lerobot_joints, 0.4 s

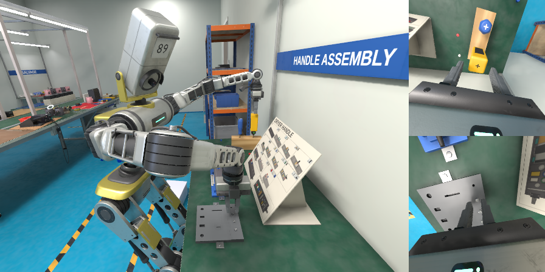R joints 101 30 -118 106 -87 65 -31, 408 -108 41, 0 0 -100, 97 25 0, 20. L joints 119 62 -112 57 99 -101 1, 470 525 247, 0 -1 -100, -13 99 -1, 60. Torso joints 336. Base. Camera 466 -655 524, -25 90 -35, 97 25 -4
{"right_j1.pos": 100.6, "right_j2.pos": 29.7, "right_j3.pos": -118.5, "right_j4.pos": 106.2, "right_j5.pos": -87.1, "right_j6.pos": 65.1, "right_j7.pos": -31.0, "right_grip.pos": 18, "left_j1.pos": 119.0, "left_j2.pos": 61.7, "left_j3.pos": -111.7, "left_j4.pos": 57.1, "left_j5.pos": 99.5, "left_j6.pos": -100.8, "left_j7.pos": 1.3, "left_grip.pos": 55, "t1.pos": 335.5, "forward.pos": 0.0, "left.pos": 0.0, "turn_left.pos": 0.0}

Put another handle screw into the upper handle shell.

{"right_j1.pos": 98.8, "right_j2.pos": 28.6, "right_j3.pos": -119.1, "right_j4.pos": 105.0, "right_j5.pos": -88.6, "right_j6.pos": 63.9, "right_j7.pos": -30.4, "right_grip.pos": 18, "left_j1.pos": 119.1, "left_j2.pos": 61.8, "left_j3.pos": -111.7, "left_j4.pos": 57.2, "left_j5.pos": 99.5, "left_j6.pos": -100.8, "left_j7.pos": 1.3, "left_grip.pos": 55, "t1.pos": 335.5, "forward.pos": -0.1, "left.pos": 0.0, "turn_left.pos": 0.0}
